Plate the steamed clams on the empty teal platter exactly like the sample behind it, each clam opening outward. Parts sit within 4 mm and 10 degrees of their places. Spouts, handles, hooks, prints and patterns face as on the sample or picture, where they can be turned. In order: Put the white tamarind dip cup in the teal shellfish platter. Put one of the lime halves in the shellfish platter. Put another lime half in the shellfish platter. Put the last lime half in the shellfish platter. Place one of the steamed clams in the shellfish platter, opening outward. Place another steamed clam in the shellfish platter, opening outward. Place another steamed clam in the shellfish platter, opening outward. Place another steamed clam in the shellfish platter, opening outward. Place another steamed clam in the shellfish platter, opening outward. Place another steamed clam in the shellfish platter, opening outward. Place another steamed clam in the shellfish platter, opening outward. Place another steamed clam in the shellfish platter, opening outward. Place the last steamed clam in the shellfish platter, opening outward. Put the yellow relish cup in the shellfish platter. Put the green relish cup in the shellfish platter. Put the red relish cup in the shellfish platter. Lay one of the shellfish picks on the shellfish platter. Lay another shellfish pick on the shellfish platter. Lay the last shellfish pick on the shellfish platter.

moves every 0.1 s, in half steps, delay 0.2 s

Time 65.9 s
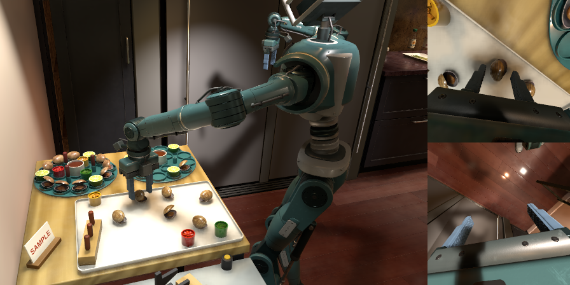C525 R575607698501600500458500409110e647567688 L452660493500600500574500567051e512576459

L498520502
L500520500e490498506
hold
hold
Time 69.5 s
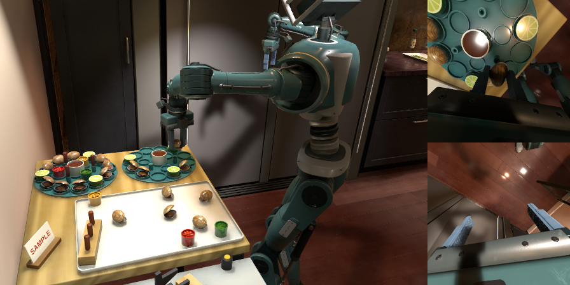C525 R575607698501600500458501409110e647567688 L477649557500600500581500559035e493568489

L508522520502502500500
hold
L500500500
hold
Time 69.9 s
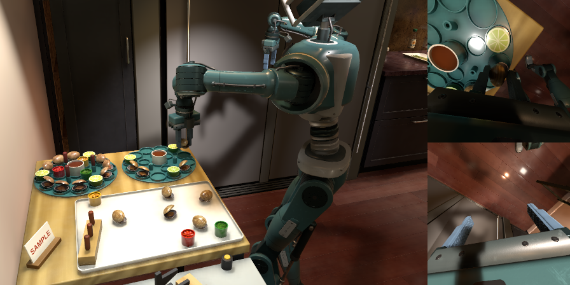C525 R575607698501600500458500409110e647567688 L481654569500600500582500558035e490571500

L498502500
L498520500
L498538500
L500542500500498500500
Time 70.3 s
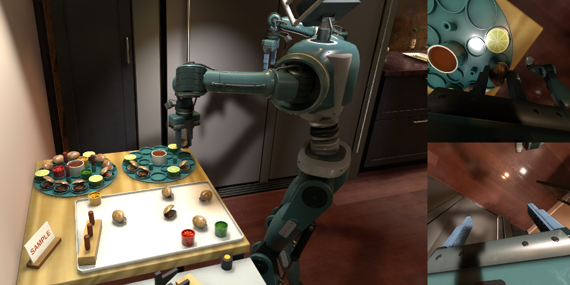C525 R575607698501600500458500409110e647567688 L481655569500600500582500557035e490571500

L500534500500498500511
L500520500
hold
hold
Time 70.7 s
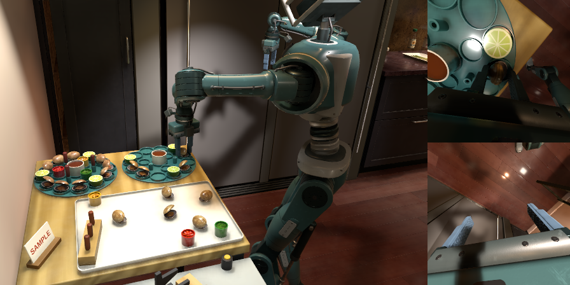C525 R575607698501600500458500409110e647567688 L481663569500600500581500558044e490575501

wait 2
L500482498
L500460498
L498430500
L497412493500500500504e507454477
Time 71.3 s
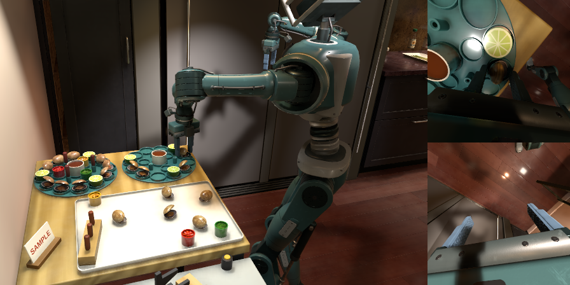C525 R575607698501600500458500409110e647567688 L481660568500600500581500558046e490575501

L495426460e515458454
L491454424
L488482401
L487496396
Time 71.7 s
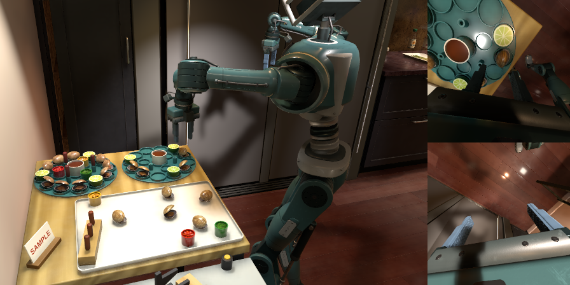C525 R575607698501600500458500409110e647567688 L480645563499600500581500558050e491567495

L487504395498498498500
L487504395
L486506392
L488506393
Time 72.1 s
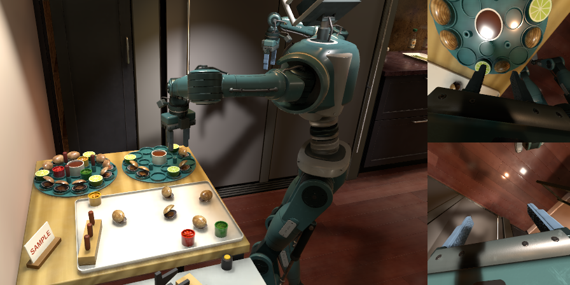C525 R575607698501600500458500409110e647567688 L477644541500600500581500559050e500568475

L487504395
L487504395
L485512394
L488520401
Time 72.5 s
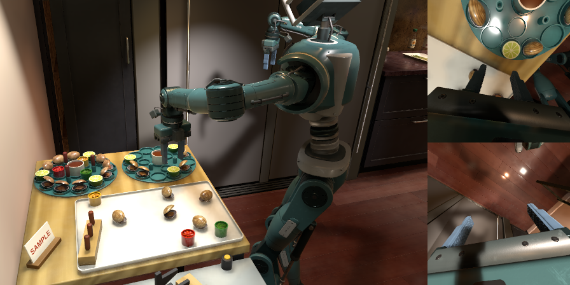C525 R575607698501600500458500409110e647567688 L474645519500600500581500559050e512571459

L490526426500498500500
L495528458
L498520483
L499508494
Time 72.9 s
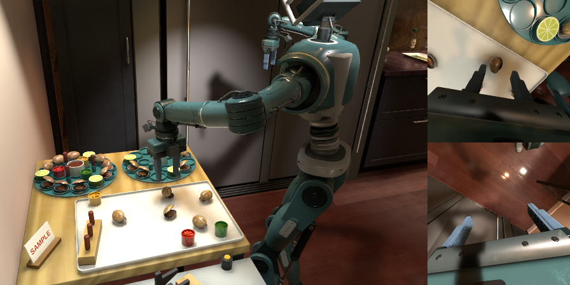C525 R575607698501600500458500409110e647567688 L472650500500600501580499559050e524575449

hold
L500500500
hold
hold
L500500502
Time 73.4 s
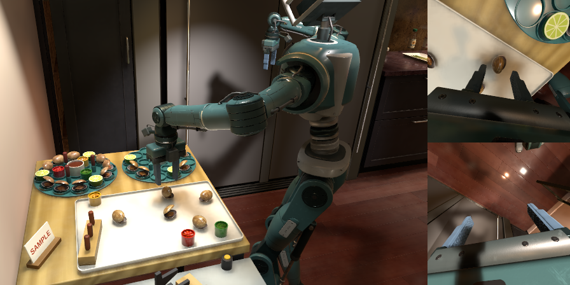C525 R575607698501600500458500409110e647567688 L472651499500600500580500560050e524575449

hold
L500500502
hold
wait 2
L502512498500502500500
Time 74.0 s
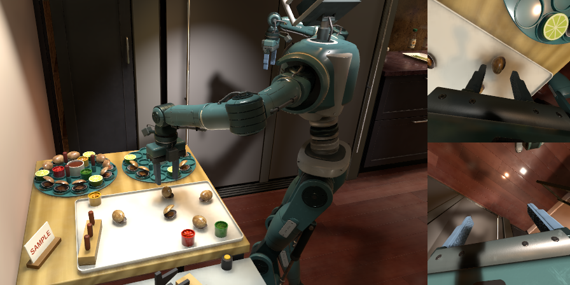C525 R575607698501600500458500409110e647567688 L472651500500600500580500560050e524575450

L505526495498504500500
L505546495498504500500
L502556498
L500550500500502500500
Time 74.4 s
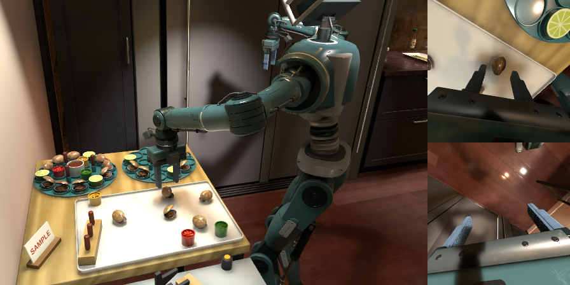C525 R575607698501600500458500409110e647567688 L473655499500600499581500558050e524576450

L500534500
L500518500
hold
hold
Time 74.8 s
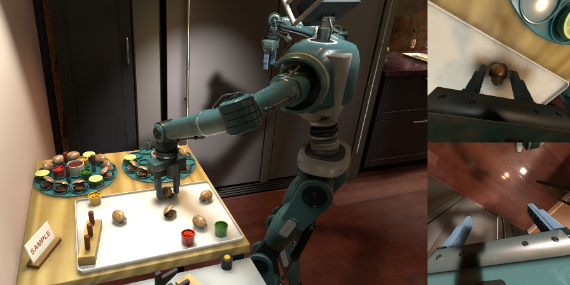C525 R575607698501600500458500409110e647567688 L473664499500600499582500557050e521577452

L500498500500500500482
hold
hold
hold
hold
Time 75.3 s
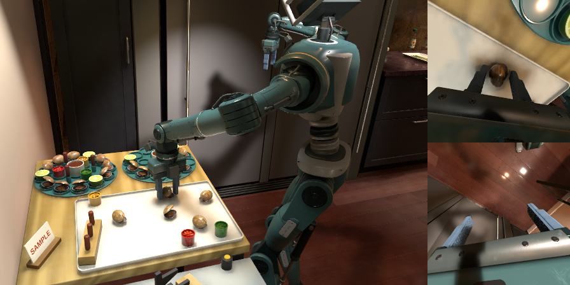C525 R575607698501600500458500409110e647567688 L473664499500600499582500557037e521577452

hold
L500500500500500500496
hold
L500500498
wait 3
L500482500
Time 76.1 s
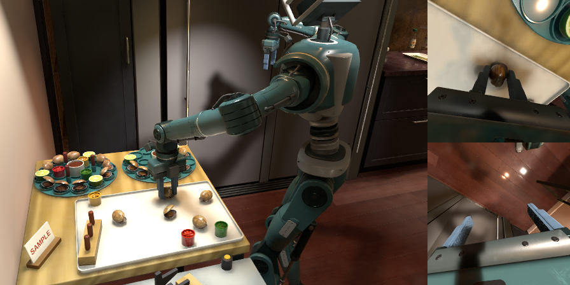C525 R575607698501600500458500409110e647567688 L473664499500600499582500557035e521577452

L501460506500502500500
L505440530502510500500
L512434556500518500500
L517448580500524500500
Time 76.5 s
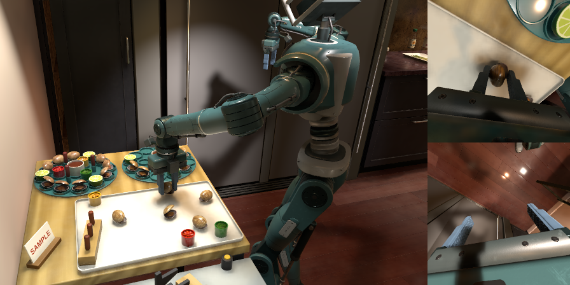C525 R575607698501600500458500409110e647567688 L473657501500600500584500555035e522576451

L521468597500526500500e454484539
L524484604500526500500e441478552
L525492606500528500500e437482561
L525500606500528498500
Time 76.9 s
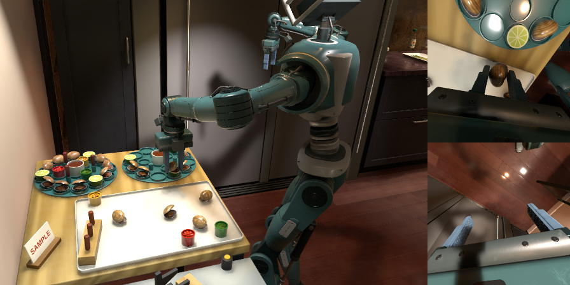C525 R575607698501600500458500409110e647567688 L477649517500600499591501541036e517574455

L525502606502526498500
L525504608502526500500
L524506604502526500500
L518510582500520500500
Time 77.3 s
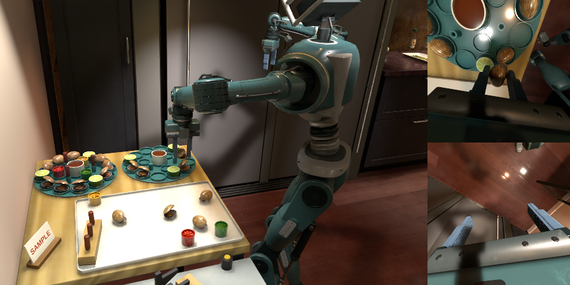C525 R575607698501600500458501409110e647567688 L483649542500600500598500520035e500571473

L512512554500514500500e475496554
Re500498500 L506508528e488498526
L502502509502502500500e497498505
Re502494498 Le500500498
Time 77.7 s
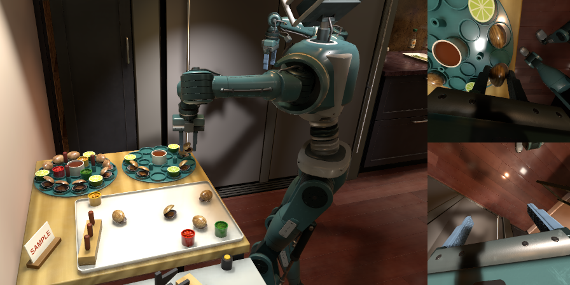C525 R575607698501600500458500409110e647567688 L486651555500600499600500509035e495571484

hold
hold
L497510503
L497528503500498500500
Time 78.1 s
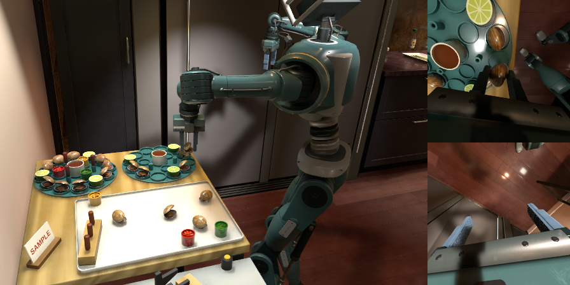C525 R575607698501600500458500409110e648567688 L486651555500600500600500509035e494571485

L500544502
L500550500
L500540498
L500526500500500500511
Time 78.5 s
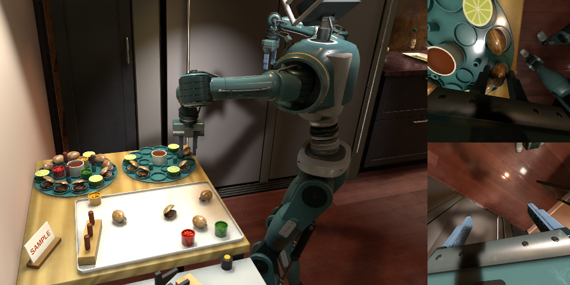C525 R575607698501600500458500409110e647567688 L486658556500600500600500510035e494574487

L500512500
hold
hold
hold
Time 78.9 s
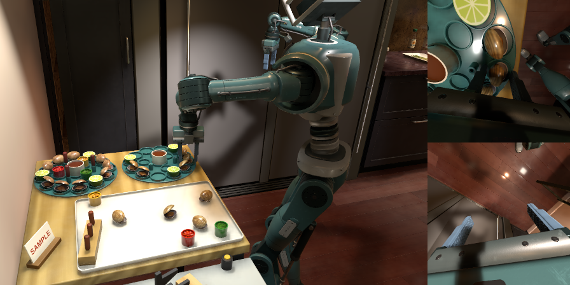C525 R575607698501600500458500409110e647567688 L485663556500600500600500509046e493577488

L500500500
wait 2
L500482500
L500460500
L501432496500498500500
L503418486500494500504
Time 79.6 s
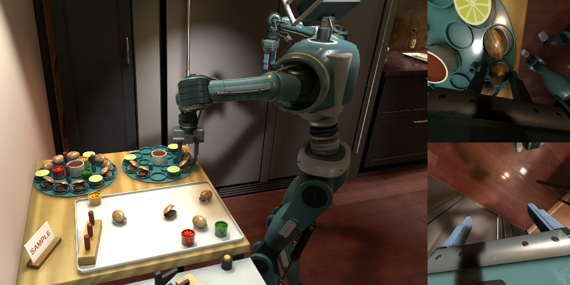C525 R575607698501600500458500409110e647567688 L486662556500600500600500510046e493576488

L507436452500486500500e527470443
L510466418500478500500e543484420
L515490399500472500500
L516500395500472500500
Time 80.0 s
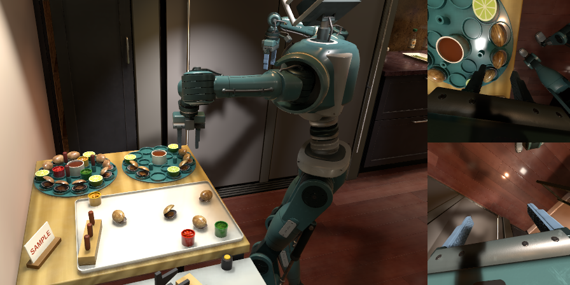C525 R575607698501600500458500409110e647566688 L486647552500600500599500514050e497570481

L516504395500472500500
L516504395500472500500
L516504395498472500500
L516504395498472498500
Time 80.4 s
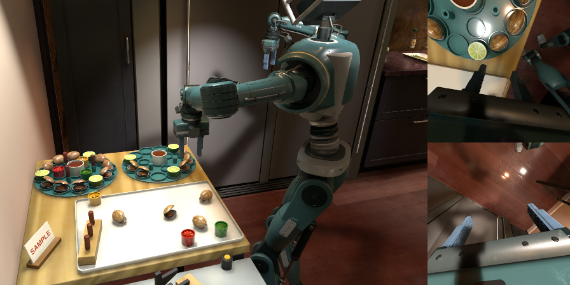C525 R575607698501600500458500409110e648566688 L489646530499600501594500534050e511572460

L515502397500472498500
L515502397500472500500e608530451
L515504397498472500500e606532458
L515504397498474500500
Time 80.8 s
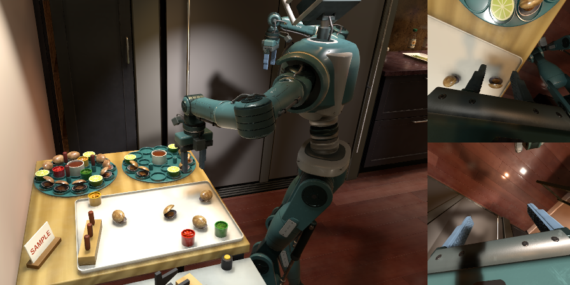C525 R575607698501600500458500409110e648566688 L492647508500600501585500553050e532576445

L514502394498474500500
L514504394498472500500
L515506397500472500500e579514493
L514510401500474500500e570514498
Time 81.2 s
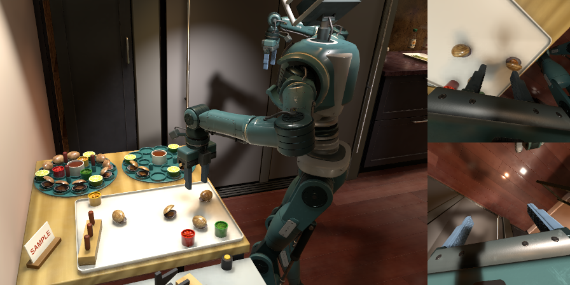C525 R575607698501600500458500409110e647567688 L496647486500600501573500568050e553582439

L511516423498478500500e547512500
L507518450498484500500
L503512476
hold
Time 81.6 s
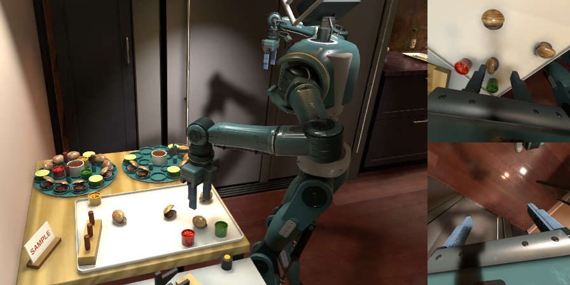C525 R575607698501600500458500409110e647566688 L499650466500600501559500581050e568585438

hold
hold
L498514500500498500500
L496528499
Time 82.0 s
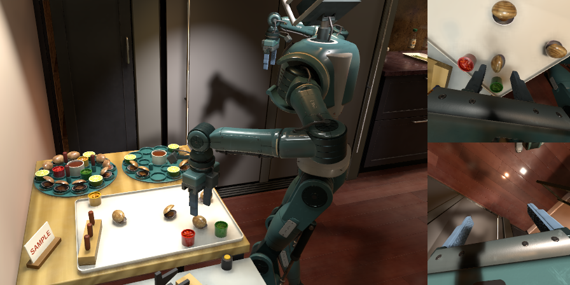C525 R575607698501600500458500409110e647566688 L499651463500600500556500583050e569585438

L498546500500498500500
L500556500500496502500
L500548498e487504501
L500532498500500500500e494508501
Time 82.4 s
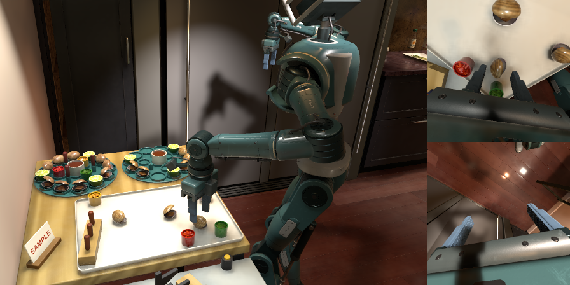C525 R575607698501600500458500409110e647566688 L499658463500600500555500584050e567584438

L500516500
hold
hold
L500500500500500500482
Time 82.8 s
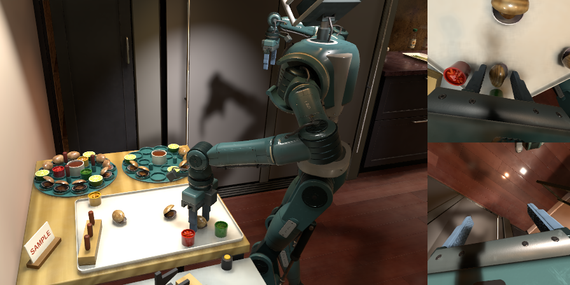C525 R575607698501600500458500409110e647567688 L499664463500600500554500584050e566585438

hold
hold
hold
hold
hold
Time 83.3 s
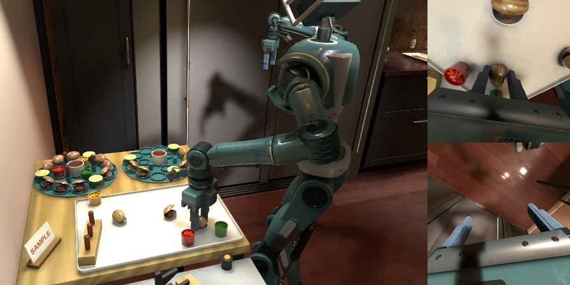C525 R575607698501600500458500409110e647567688 L499664463500600500554500584035e566585438

L500480500500500500496
L499460506500498500500
L492438525500494500500
L483430547500490500500e482500500
L473440572500486500500e450498503
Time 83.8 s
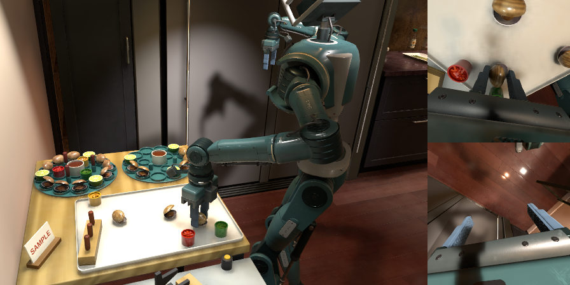C525 R575607698501600500458500409110e647567688 L499660463500600500554500584035e567585438

L465460590500484500500e425492505
L463478600500484500500e409486510
L462490602500484500500
L464498603500484500500
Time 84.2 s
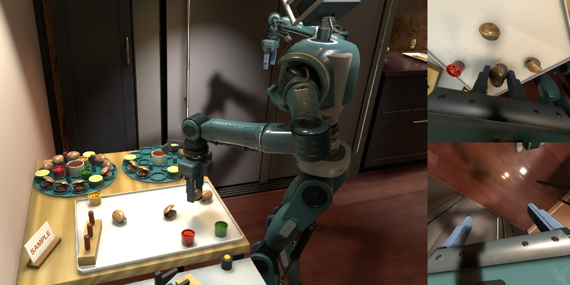C525 R575607698501600500458500409110e647567688 L494648477500600500546500589035e558584438

L464502603500484500500
L462502602502484500500
L462502602502484500500
L462502602500484502500
